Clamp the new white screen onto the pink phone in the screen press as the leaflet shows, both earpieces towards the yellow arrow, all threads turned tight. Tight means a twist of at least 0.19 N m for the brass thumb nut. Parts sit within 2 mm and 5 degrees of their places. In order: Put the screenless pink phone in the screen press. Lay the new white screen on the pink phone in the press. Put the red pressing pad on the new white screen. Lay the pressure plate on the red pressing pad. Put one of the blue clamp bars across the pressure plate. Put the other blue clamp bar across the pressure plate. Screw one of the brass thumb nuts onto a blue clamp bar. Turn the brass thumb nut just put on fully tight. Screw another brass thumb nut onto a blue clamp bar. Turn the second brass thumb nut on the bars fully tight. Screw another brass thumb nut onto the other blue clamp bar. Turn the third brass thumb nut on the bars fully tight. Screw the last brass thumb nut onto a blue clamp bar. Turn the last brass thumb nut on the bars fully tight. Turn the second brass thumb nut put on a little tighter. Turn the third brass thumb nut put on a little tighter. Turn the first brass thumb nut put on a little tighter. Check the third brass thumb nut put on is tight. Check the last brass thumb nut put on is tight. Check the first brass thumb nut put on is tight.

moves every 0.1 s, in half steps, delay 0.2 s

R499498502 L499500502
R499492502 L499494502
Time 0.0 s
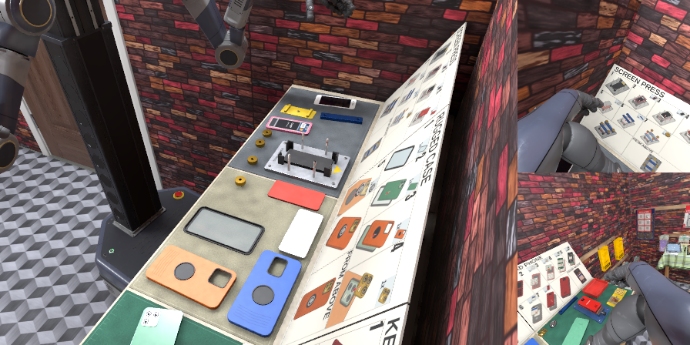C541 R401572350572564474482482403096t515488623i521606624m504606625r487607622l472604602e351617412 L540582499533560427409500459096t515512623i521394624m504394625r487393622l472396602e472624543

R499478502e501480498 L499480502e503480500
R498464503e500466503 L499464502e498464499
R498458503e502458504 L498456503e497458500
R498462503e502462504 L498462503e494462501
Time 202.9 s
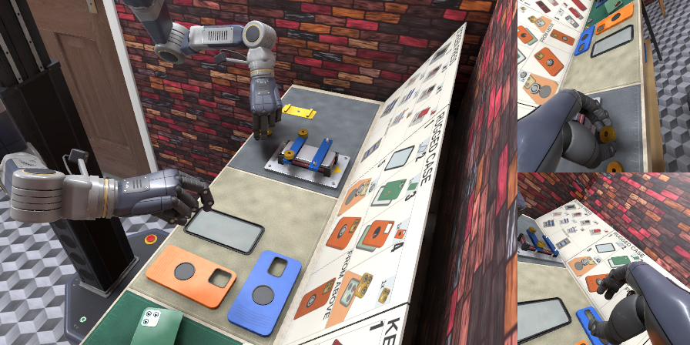C541 R466620367550585515581447525038t515520625i524573625m506573625r490540566l479539559e373622400 L494644459500600500492500600019t515472624i523438625m507437625r490460559l479460553e432610524

L497494500m499505498
L497472500r500499499
L501446498500496500500
L513432485500482500500t502488497r499499499
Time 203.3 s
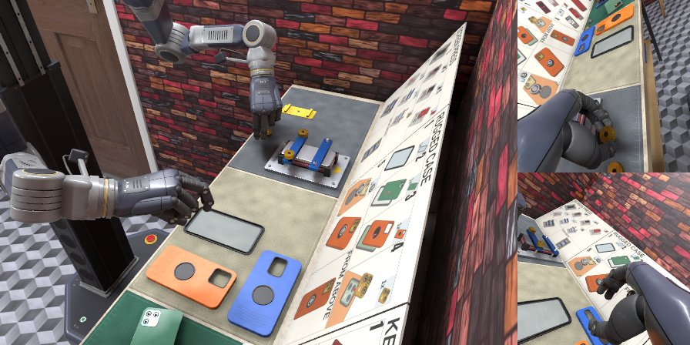C541 R466620366550585515581447525038t515520625i524573625m506573625r490540566l479539559e373622400 L494643459500600500492500600019t515472624i523438625m506437625r490459557l478459551e432610525

L525434468500468500500r499499499
L535456456500454500500i499506498m500506498
L540478453500444500500r500499499
L537490458500440500500
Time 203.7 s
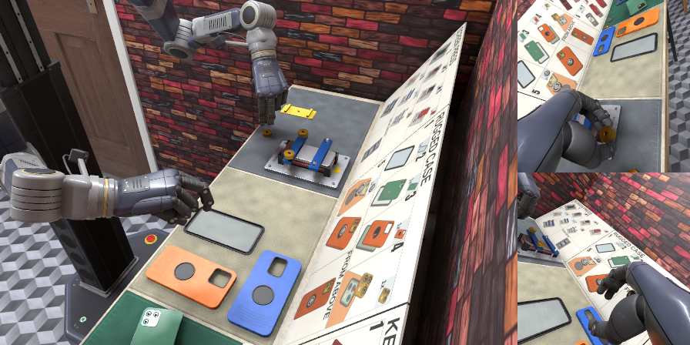C541 R466620367550585515581447525038t515520625i524573625m506573625r490540566l479539559e373622400 L500629453500600500470500595019t515471624i524437625m506437625r490458556l478458551e441608524

L531496463501438498500
L527498468500438497500e517514465
L526498470500438497500e522510464
L523498470500438500500
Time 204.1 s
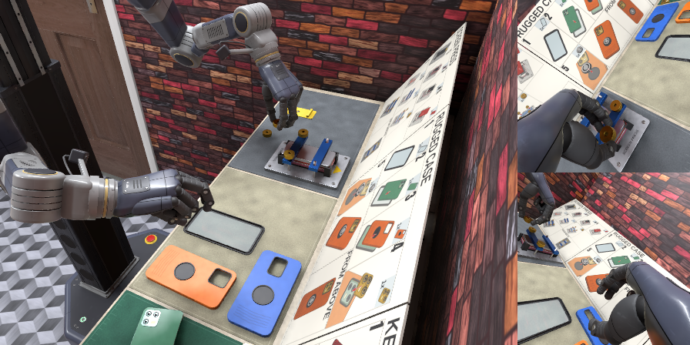C541 R466620366550585515581447525038t515520625i524573625m506573625r490540566l479539559e373623400 L508628445500600500430500572019t515471624i523438625m506438625r490457556l478458551e446611517

L523500470500440500500
L526500470501440498500
L526500470501438498500
L528502466500438500500
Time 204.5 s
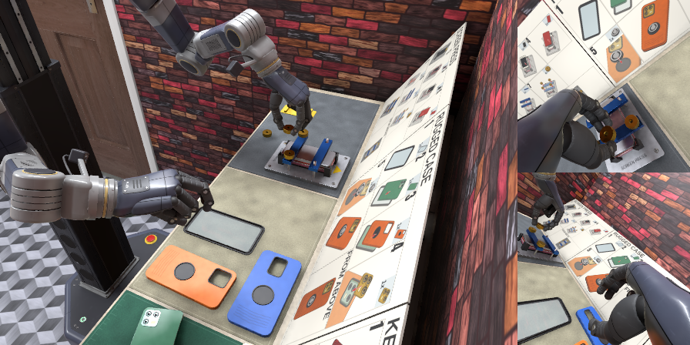C541 R466620366550585515581447525038t515520625i524573625m506573625r490540566l479539559e373623400 L513628439499600500408499539019t515471624i523438625m506438625r490457556l478458551e451612510

L534504462500440500500e564476440
L541508455501440498500e567470432
L543514452500442497500e558468424
L532526461498458499500
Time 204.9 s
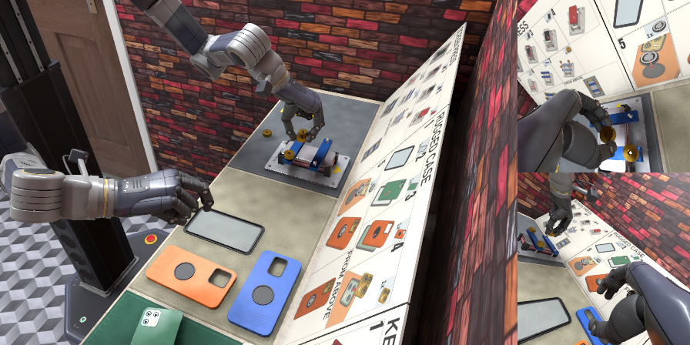C541 R466620366550585515581447525038t515520625i524573625m506573625r490540566l479539559e373623400 L522629430499600500401499488019t515471624i523438625m506438625r490457556l478458551e466608494

L516532477500474500500
L506522492
hold
L499500502498500499500
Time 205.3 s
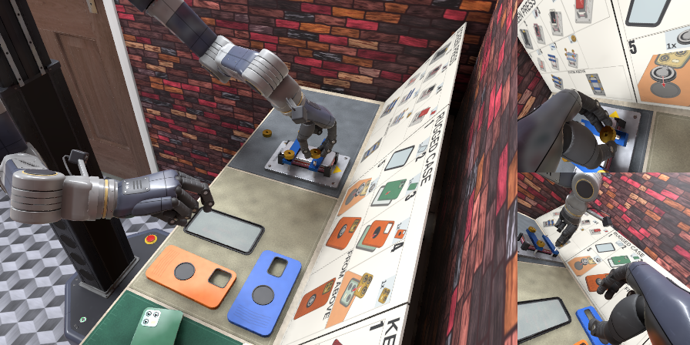C541 R466620366550585515581447525038t515520625i524573625m506573625r490540566l479539559e373622400 L527635424499600500406499466019t515471624i523438625m506438625r490457556l478458551e471605484

hold
hold
L497506500
L496512499
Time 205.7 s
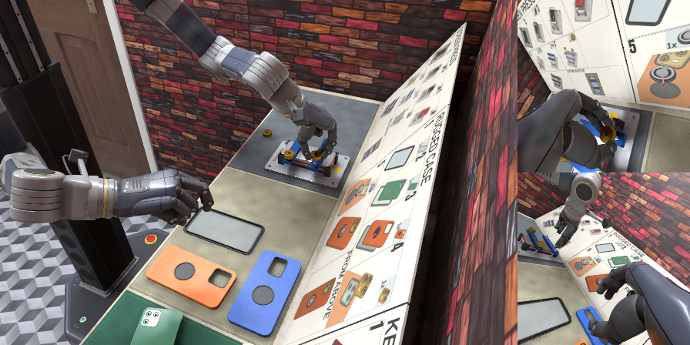C541 R466620366550585515581447525038t515520625i524573625m506573625r490540566l479539559e373622400 L527635424500600500406500466019t515471624i523438625m506438625r490457556l478458551e471605484

L497514500
L498514499
hold
L497502500
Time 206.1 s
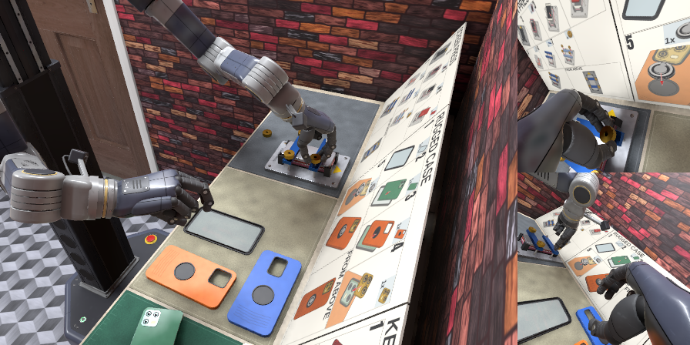C541 R466620366550585515581447525038t515520625i524573625m506573625r490540566l479539559e373622400 L527638424500600500406500466019t515471624i523438625m506438625r490457556l478458551e470606484

hold
Lt500488497m500504498
L499500502500506500500
L499500502500542500500
L499500502500580500500e480510564
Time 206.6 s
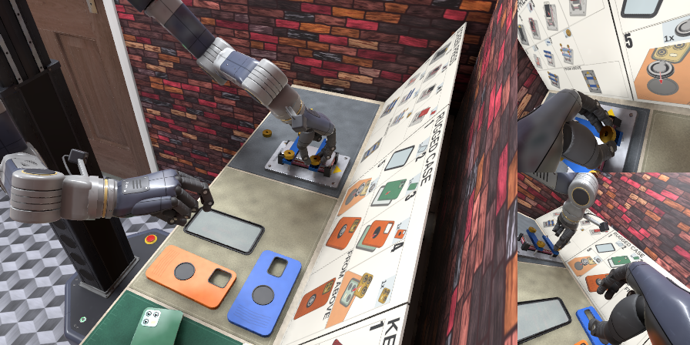C541 R466620366550585515581447525038t515520625i524573625m506573625r490540566l479539559e373622400 L527638424500600500406500466019t515472624i523438625m506438625r490457556l478458551e469607485

L497500500500596500500
L497500500500600500500
L497500500498602499500e497484564
L497500500498602499500
